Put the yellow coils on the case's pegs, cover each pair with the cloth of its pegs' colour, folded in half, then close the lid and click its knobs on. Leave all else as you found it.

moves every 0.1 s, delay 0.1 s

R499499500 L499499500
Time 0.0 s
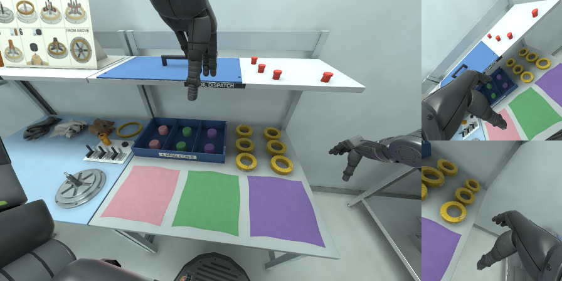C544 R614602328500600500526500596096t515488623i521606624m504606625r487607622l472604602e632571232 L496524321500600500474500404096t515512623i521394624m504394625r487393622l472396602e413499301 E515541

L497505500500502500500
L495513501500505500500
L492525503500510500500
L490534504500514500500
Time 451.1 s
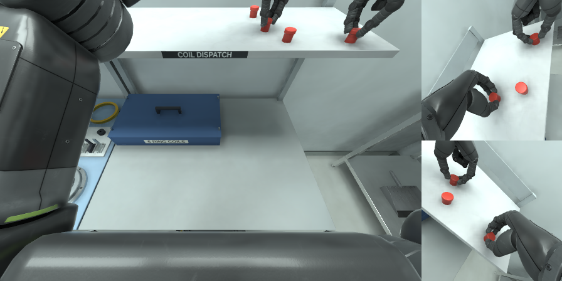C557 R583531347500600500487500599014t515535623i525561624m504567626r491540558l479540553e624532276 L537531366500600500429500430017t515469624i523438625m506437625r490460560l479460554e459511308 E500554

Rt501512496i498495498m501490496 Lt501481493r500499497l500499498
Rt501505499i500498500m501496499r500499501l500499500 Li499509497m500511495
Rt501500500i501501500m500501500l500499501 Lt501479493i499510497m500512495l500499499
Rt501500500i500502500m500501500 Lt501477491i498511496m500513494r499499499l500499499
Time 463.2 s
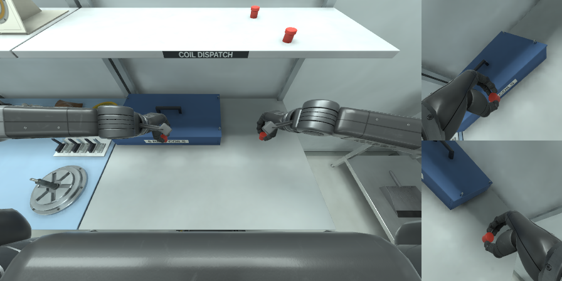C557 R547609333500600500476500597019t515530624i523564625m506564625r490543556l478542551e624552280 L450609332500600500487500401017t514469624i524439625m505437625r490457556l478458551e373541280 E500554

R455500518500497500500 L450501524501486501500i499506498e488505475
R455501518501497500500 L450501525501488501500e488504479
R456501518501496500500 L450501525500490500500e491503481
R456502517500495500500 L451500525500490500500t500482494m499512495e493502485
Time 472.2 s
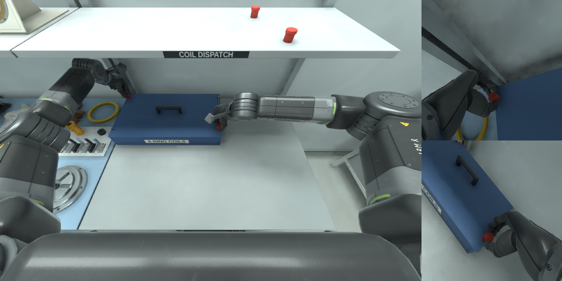C557 R510618349498600501463498593016t515531624i525562625m506562624r490543556l478542551e597559306 L391618404506600502526500404016t514469623i524440625m505437625r490457556l478458551e395568301 E500554

R501502499 Lt504468486
Rt504525491 Lt503469487m500518492
Rt504528489i497485495m500488495 L501502499t503471488i497511496m500517492
R501503499t504530488i497484494m500487494 L501503499t503473489i497510497m499516493
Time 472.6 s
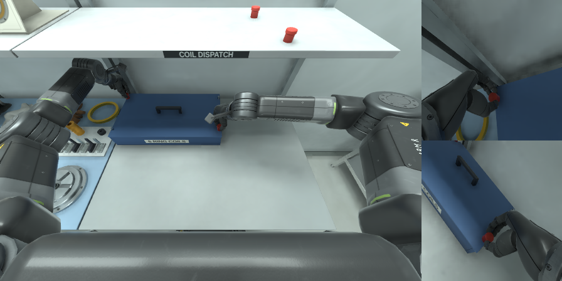C557 R511618349498600501463498593016t516531624i524563625m505562625r490543556l478542551e597559306 L391618404506600502526500404016t514469624i524440624m507436625r490457556l478458551e395568301 E500554

Rt504530487 L501504499t503474490i497509497
R501504499 L501506499t503475490m499515494
Rt504531487 L501507499
R500505499 Lt502476491
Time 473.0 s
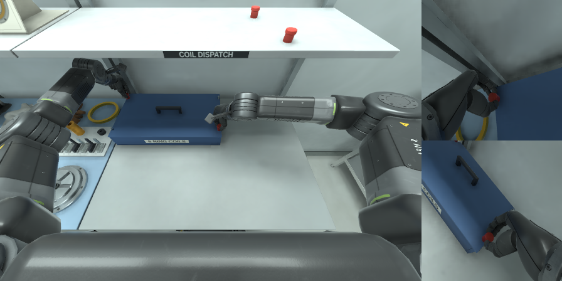C557 R510618350498600501463498593016t516531624i524563625m506562624r490543556l478542551e597560306 L391618404506600502526501404016t515469623i523439625m506436625r490457556l478458551e395568301 E500554

L501507499t502475490
Lt503473489i498511496m500516493
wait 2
R501506499 L501509499t503471488
R501507499 L501510499
R501508499t503530488 L501511499
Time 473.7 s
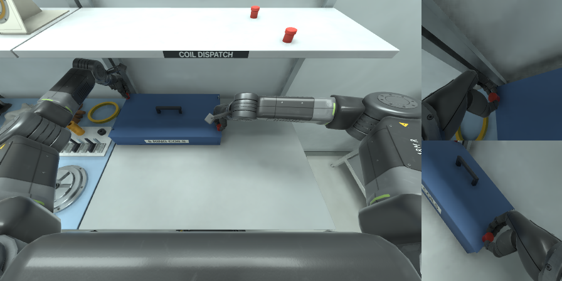C557 R510618350498600501463498593016t516531624i524563625m506562624r490543556l478542551e597560306 L391618404506600503526501404016t515469623i523440625m506436625r490457556l478458551e395569301 E500554

R500509499 L501513499
hold
Lt504470488i498513495
hold
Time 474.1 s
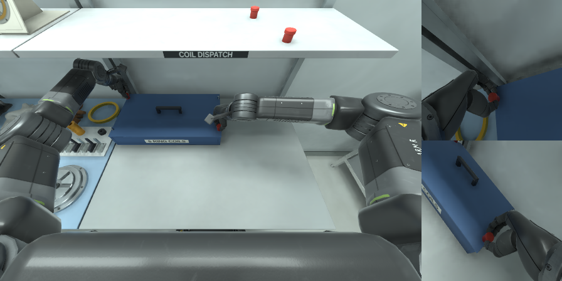C557 R510618350498600502463497593016t516531624i524563625m506562624r490543556l478542551e597560307 L391618404506600503526501404016t515469623i524440624m506437624r490457556l478458551e395569302 E500554

hold
R501510500 L501514499
R501511500 L501515499
R501512500 L501517499
Rt503532486m500486494 L500518499
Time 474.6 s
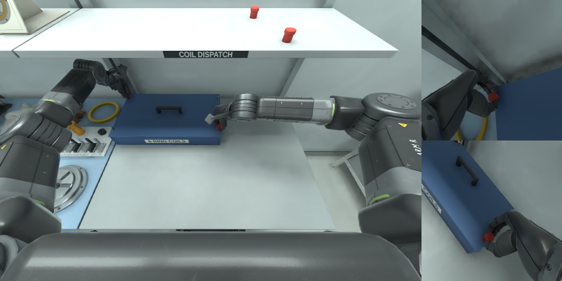C557 R510618350497600502463497593016t515531624i524563625m506562624r490543556l478542551e597560307 L391619405506600504526502404016t515469623i524440624m506437624r490457556l478458551e395569302 E500554

R500513500
hold
hold
L501519500
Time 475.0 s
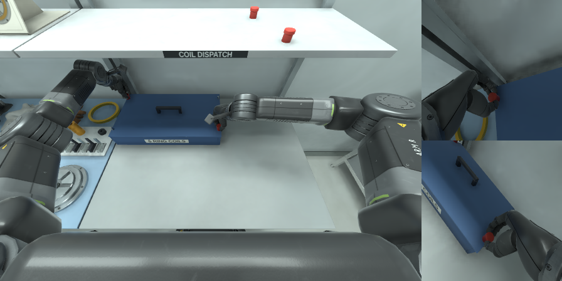C557 R510618351497600502463497593016t515531624i524563625m507562624r490543556l478542551e596561307 L390619405506600504526502404016t515469623i524440624m506437624r490457556l478458551e395569302 E500554

R501514500 L501520499
R501516500 L501521499
L501523499t504469487i497513495
R500516499
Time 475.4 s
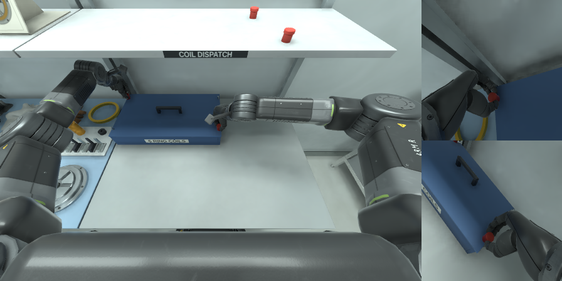C556 R510619351497600502463497593016t515531624i524563625m507562624r490543556l478542551e596561307 L390619405506600504526502404016t515469623i524440624m506437624r490457556l478458551e395569303 E500554

Lt504468486m499517493
Rt504533485i497483494m499485493 Lt505467485i498514494
Lt505466485
L500522499t505465484i497515494m500518493
R500516500 Lt505463482m501519492
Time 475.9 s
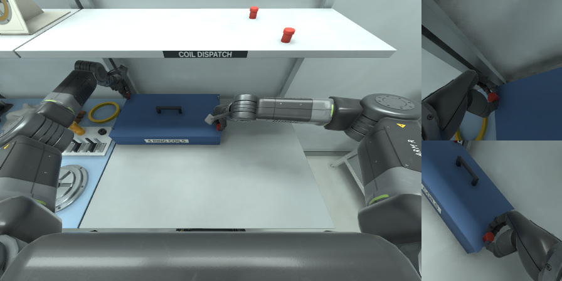C556 R510619351497600502463497593016t515531624i525563625m506562624r490543556l478542551e596561308 L391619405506600504526502404015t514469623i524441624m504437624r490457556l478458551e395569303 E500554

R500517500t504534484m499484493 Lm501519492
R501518499t505535483i496483493 Lt504468484i498513495m500520492
R501519499t505537482i496482493m499484493 Lt504470486i499511496m499519492
Rt505538482i496481493m499483493e498504500 Lt504473488i499510497m500518493
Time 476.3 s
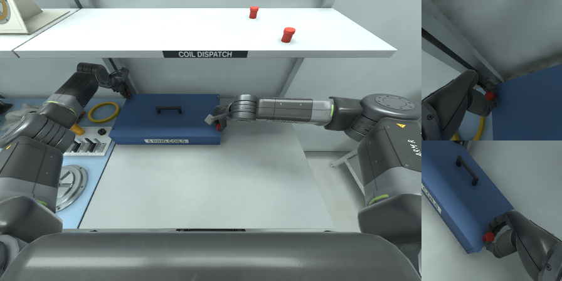C557 R510619351497600503463497593016t515531623i524563625m506562623r490543556l478542551e596561307 L391622405506600503526501403008t515464622i523446623m505437625r490457556l478458551e396570303 E500554

Rt506541479i497479492m499481492 Lt503476489i498507497m501517493
Rt507542478i497478491m500481491 Lt501479492i498505498m499515495
Lt501483494i498503498m499513495
Rt507540479i496480492m502482492 Lt501485495i499503499m499512496
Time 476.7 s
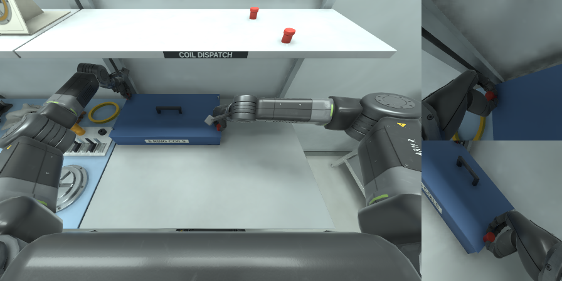C556 R510619351497600502463497593015t514531623i525562625m505562623r490543556l478542551e596560307 L391622405506600503526501403009t516464622i523446623m506436625r490457556l478458551e396570303 E500554

Rt506539480i496481492 Lt501488496i499502499m500511496
R501517499t505539481i496481493m499483493 L498511500t501486495i499503499
R500516499t505538482i496482493 L498510500t501483495i499504499m500512496
R500513499t505537483m498484493 L498508500t502480493i499505498m499514495
R500510499t505536483i495483493 L498505499t502477491i498506497m499515494
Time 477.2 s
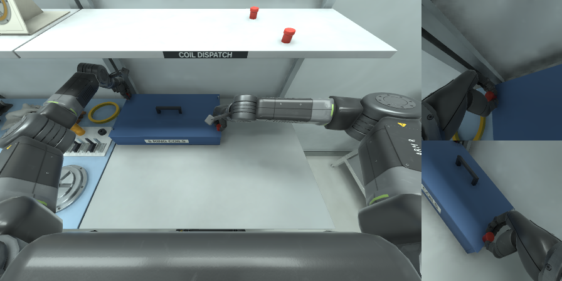C557 R510619351497600502463497593016t515531623i526562625m507562624r490543556l478542551e596560307 L391622405506600503526501403009t516465623i523446623m506437625r490457556l478458551e396570302 E500554

R500507499t505535484i496483494 L498503499t502479492m499514495
R501503499 L498501500t501481493i499505498
R501500500 L497498499
R501498500 L497496499t501481493m500513495
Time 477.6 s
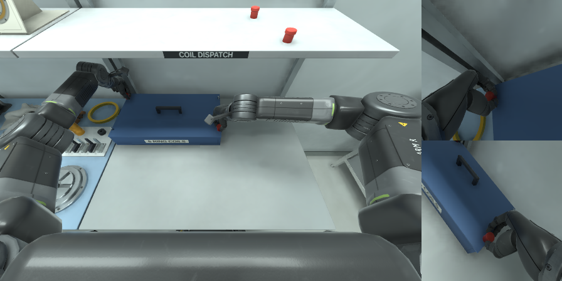C557 R510619349498600501463498593016t514531623i525562625m505562624r490543556l478542551e597560306 L392621404506600502526500403009t516465623i523445623m505437625r490457556l478458551e396570301 E500554

R501496499 L498496499t501483493i499504498
R501496499t505533486i496484494m500485494 L498495499t500485495i499504499m501511496
Rt504532486 Lt500486495i499503499
Rt504531487i496484494m501486494 Lt500487495i499502499m500510496
